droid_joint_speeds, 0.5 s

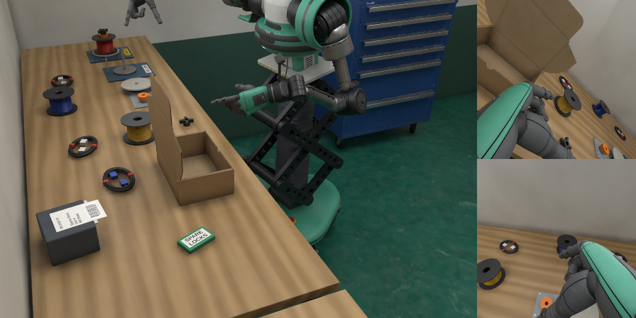R joints 69 82 -37 125 78 -67 76, 499 -250 296, 20 52 -83, 93 -36 0, 72, tips 15 -12 123, 15 106 124, 6 44 74, -10 41 66, -21 39 60. L joints -9 15 24 133 74 -62 46, 440 200 163, 25 -94 -21, -95 -29 14, 72, tips 15 12 123, 15 -106 124, 6 -44 75, -10 -40 66, -21 -39 60. Torso joints 220. Base. Camera 1184 1358 768, -48 -71 -52, -83 56 0

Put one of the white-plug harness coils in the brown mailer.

[0.00, 0.00, 0.00, 0.00, 0.00, 0.00, 0.00, 0.25, 0.000, 0.000, 0.000, 0.000, 0.000, 0.000, 0.000, 0.000, 0.000, 0.000, 0.000, 0.000, 0.000, 0.000, 0.000, 0.00, 0.00, 0.00, 0.00, 0.00, 0.00, 0.00, 0.25, 0.000, 0.000, 0.000, 0.000, 0.000, 0.000, 0.000, 0.000, 0.000, 0.000, 0.000, 0.000, 0.000, 0.000, 0.000, 0.000, -0.015, -0.196, 0.060]
